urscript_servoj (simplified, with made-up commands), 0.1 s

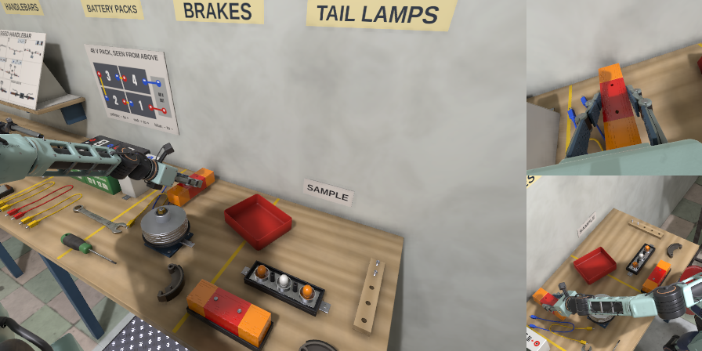R joints -86 75 -50 75 11 13 -122, 553 548 60, 75 15 -64, 19 -98 0, 54. Torso joints 388. Camera 135 -193 608, 61 57 -55, 68 -73 -1
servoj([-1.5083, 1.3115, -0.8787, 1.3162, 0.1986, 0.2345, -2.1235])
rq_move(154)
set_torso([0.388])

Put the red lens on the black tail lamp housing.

servoj([-1.5411, 1.2568, -0.9297, 1.3653, 0.2468, 0.2934, -2.1548])
rq_move(159)
